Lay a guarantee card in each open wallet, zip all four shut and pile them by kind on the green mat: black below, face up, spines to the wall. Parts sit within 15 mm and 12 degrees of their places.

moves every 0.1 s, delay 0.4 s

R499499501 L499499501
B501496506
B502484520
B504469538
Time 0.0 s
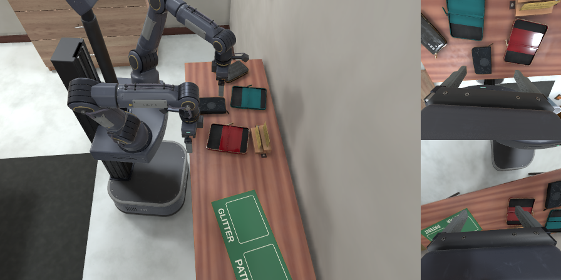C557 R486743412500600500508500600110e408681409 L516751486500600500492500400110e456683536

B507456554
B509449563
B510447565
B508453558
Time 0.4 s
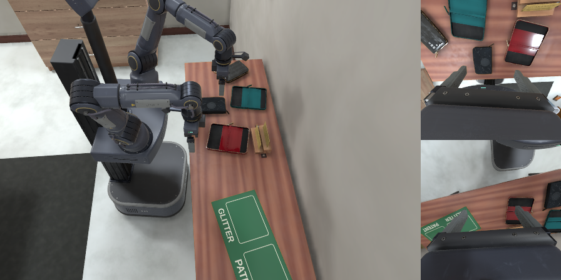C557 R489743412500600500504500600110e410681407 L516751487500600500496500400110e455683535

B506463546
B503477530
hold
hold
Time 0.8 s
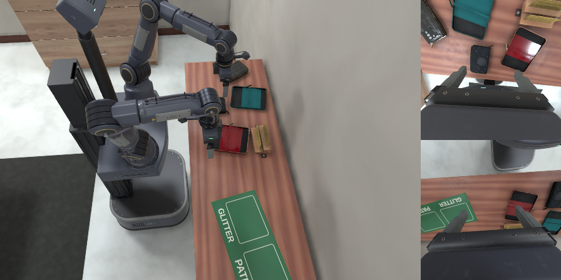C557 R504743406500600500487500599110e426681389 L517751484500600500513500401110e449683522

hold
hold
hold
hold
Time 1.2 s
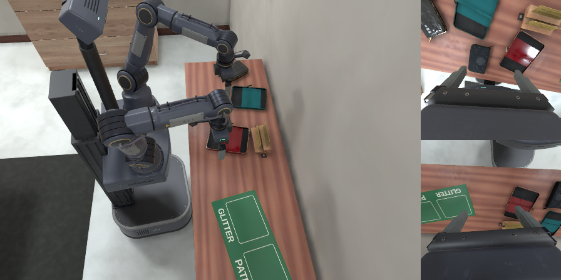C557 R510743405500600500479500598110e436681380 L518751484500600500521500402110e446683516

hold
R509507510500491500460 L505513505500503496460
R520515520500480499460 L512528509500507492460
R533523530500470499460 L519544513501511489460
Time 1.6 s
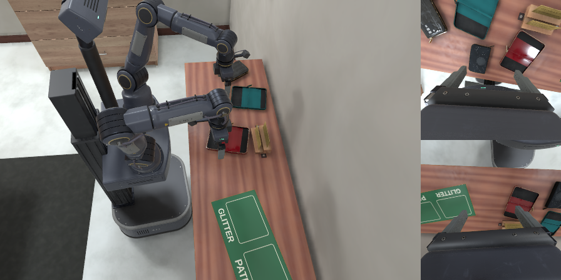C557 R510743405500600500480500598110e435681381 L518751485500600500520500402110e446683516

R538527536500465498500 L522551516501513486500
R541529538500463498460 L523554516501513484460
R541530540499461498460 L523554516501513484460
R542530539499461498460 L520546513501512486460
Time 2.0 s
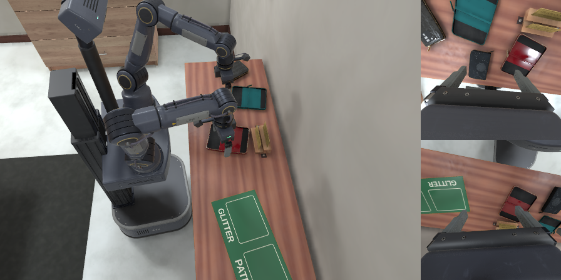C557 R515747410500600500462500592109e441681381 L521759487507600500514499401103e447683517

R542530539499461497460 L515535511500509489462
R542530539499460497465 L508520506500505494500
R541529539499461498500
R535524533499468498500
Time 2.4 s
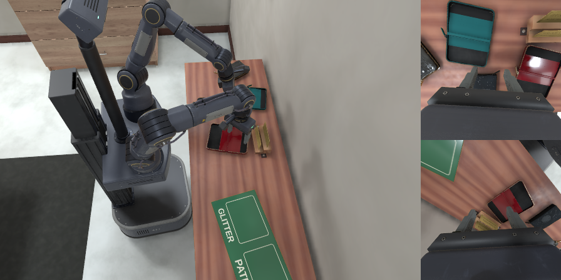C557 R531758423501600500424501566070e464685383 L530778492525597498497499400060e451685519

R527519526500475498500 L499499500500500499500
R515510514500485498500
hold
hold
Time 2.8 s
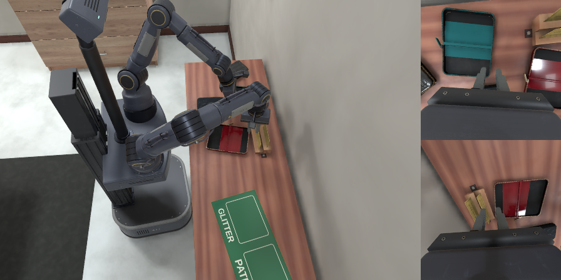C557 R548770439504600500401504516022e486696391 L535788495534594496489500401022e455687520

hold
R500499500
hold
hold
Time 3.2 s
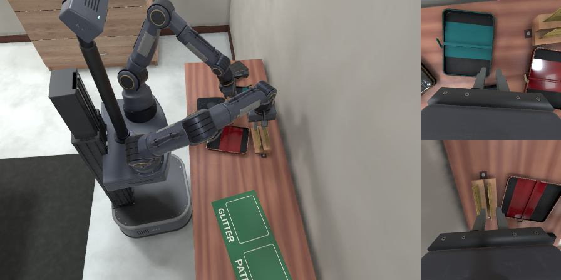C557 R556776446505600500400505491022e495702396 L535788495534594496489500401022e455687520

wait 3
R498498500 L498499501
hold
hold
L499499500
hold
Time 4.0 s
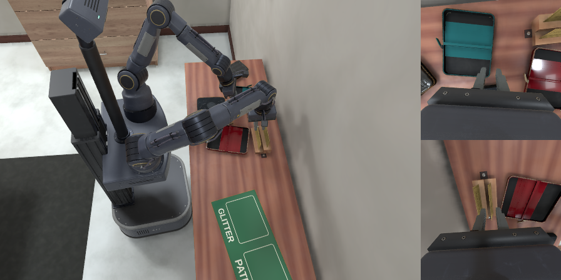C557 R556776446505600500400505492022e494702396 L535788495534594496489500401022e455687520

R499501500 L499500500
R499509500 L500507500
R499518501 L500515500500501500500
R499527501 L499522500
R499529501 L499522500
R499523500e509510498 L499517500500500500500
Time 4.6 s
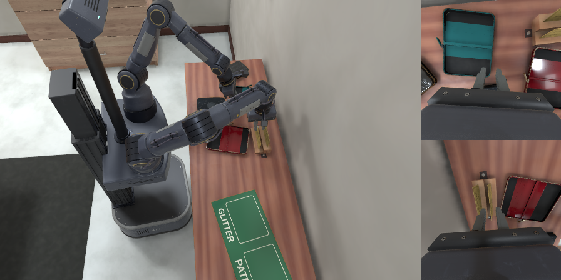C557 R556775446505600500400505492022e494702396 L534788495534594496489500401022e454687520

R499513500500500500478 L499509500500500500478
R499505500 L499504500
R499502500 L499502500
L499501500
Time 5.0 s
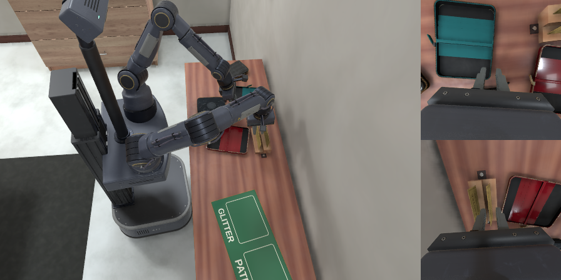C557 R556785446505600500400505492022e497704396 L534796495534594496488500401022e459689519

R499500500
hold
hold
hold
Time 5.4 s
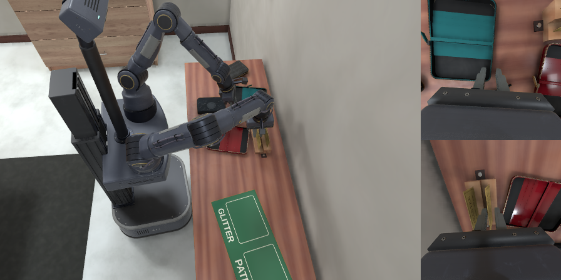C557 R556789446505600500400505492017e498706395 L535799495534594496488500401022e461690518

hold
R499485500 L499484500
R499468500 L496469499500502500500
R499450500 L483463497500513500500
R497444502500501501500 L467468494500526500500
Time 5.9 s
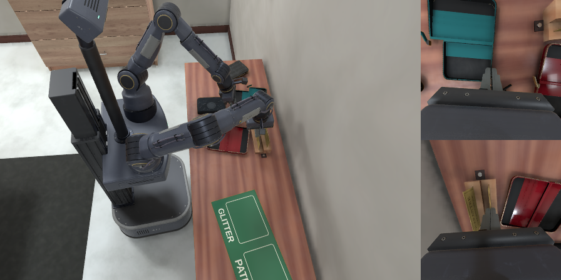C557 R556789446505600500400505492000e498706395 L535799495534594496488500401002e461690518

R488452509502509507500 L455478492500535499500
R477468518503517513500 L451487491500538499500
R469487525504525519500 L449492490500540500500
R464500530504529523500 L448492491500540501500
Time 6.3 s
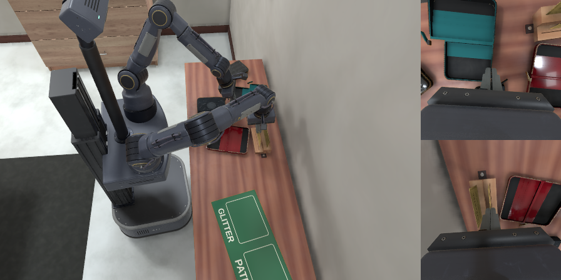C557 R556778446505600500400505492000e495703395 L532790494533594493481500402002e454687522

R462506533505531525500 L454493492500535500500
R462506533507531524500 L465494494500527500500
R464505534511530522500 L479497496500516500500
R466505535515530519500
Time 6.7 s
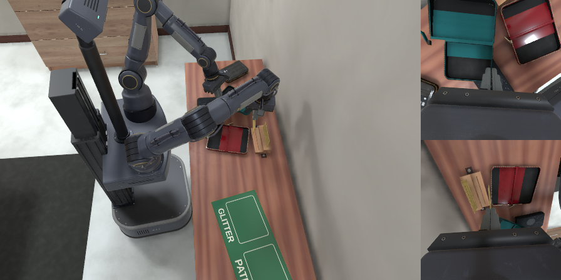C557 R549764453490599505401489513000e494701399 L513783491526594477435500424002e440684534

R466504536518531518500
R468503535518531517500
R473503530516527514500
R480502523512521511500
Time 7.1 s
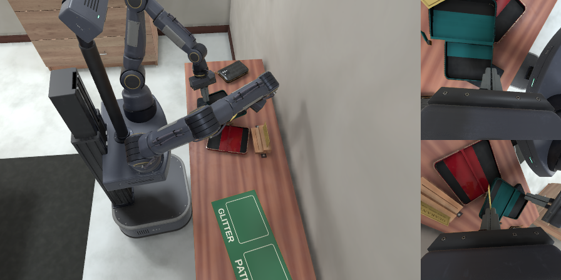C557 R534766467464590526425456549000e497703400 L498781489515594469410500455002e431684539

R488501512507512506500e498502488
R495500504
R499500500501501500500
hold
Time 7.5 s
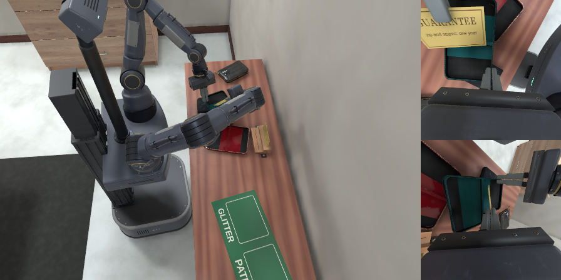C557 R522768481463570560461429559000e493702391 L498781489515594469410499456002e431684539

hold
hold
hold
R497503505
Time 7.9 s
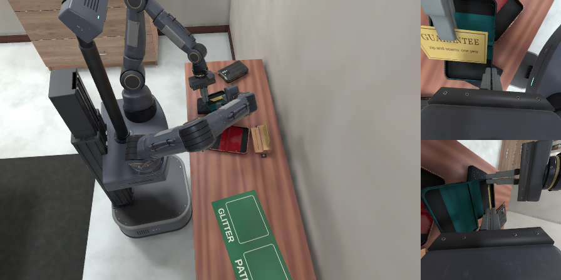C557 R519768485466564569472423558000e492702388 L498781489515594469410500456002e431684539

R496507511
R494512517
R494513517
R495512512
R497509506500500499536
hold
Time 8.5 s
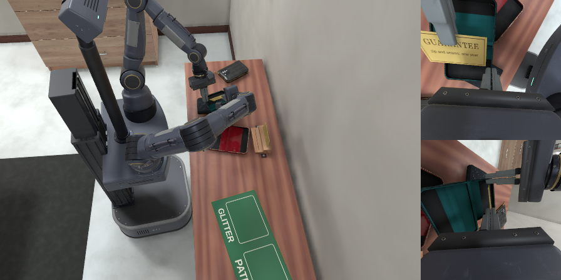C557 R518769486466564569472423558000e493703389 L498781489515594469410500456002e431684539

hold
L500498499500501498500
hold
L499498500
